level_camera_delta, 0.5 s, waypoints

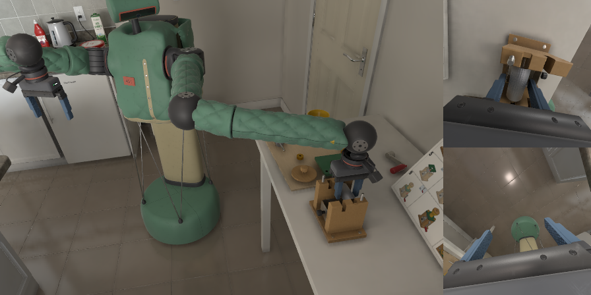R -573 463 884, 0 100 0, -97 0 25, 110. L 327 709 708, 0 100 1, -99 0 -12, 46. Base. Camera 824, -5 58 81, 100 8 0

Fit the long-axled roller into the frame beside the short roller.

R500500500 L496450507499500501506 B500500500
